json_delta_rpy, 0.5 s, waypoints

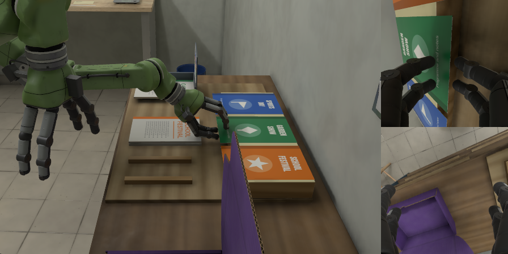R 568 -105 266, 0 0 -100, 0 100 0, 126, tips 18 -74 147, 18 74 147, -18 74 147, -18 -74 147. L 715 384 68, 71 28 -64, -60 -23 -77, 25, tips 18 20 147, 18 -20 147, -18 -20 147, -18 20 146. Base. Camera 969 -575 644, -29 81 -50, 94 34 2

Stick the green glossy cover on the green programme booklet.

{"right": {"position": {"x": -0.1, "y": -0.1, "z": -0.1}, "rotation": {"roll": -0.1, "pitch": 0.0, "yaw": 0.0}}, "left": {"position": {"x": 5.7, "y": 3.1, "z": -1.3}, "grip": 0.16, "thumb": {"thumb_x": 0.0, "thumb_y": -4.0, "thumb_z": 0.0}, "index": {"index_x": 0.0, "index_y": 3.0, "index_z": 0.0}, "middle": {"middle_x": 0.0, "middle_y": 3.0, "middle_z": 0.0}, "ring": {"ring_x": 0.0, "ring_y": -1.8, "ring_z": 0.0}}, "base": {"forward": -0.1, "left": 0.1, "turn_left": 0.0}}
